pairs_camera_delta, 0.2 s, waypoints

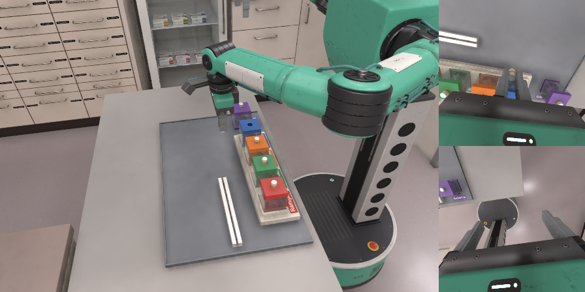R 78 -488 1165, 4 75 66, -19 -64 75, 110. L 9 -61 953, 3 76 65, -17 -64 75, 13. Base. Camera 716, -3 -75 -66

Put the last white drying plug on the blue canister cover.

R: position x=+0 y=+0 z=+0 rotation rx=+0.1 ry=+0.0 rz=+0.0 | L: position x=+49 y=-17 z=+18 rotation rx=+0.1 ry=+0.3 rz=-0.3 grip=-5 | base forward=+0 left=+0 turn_left=+0.0
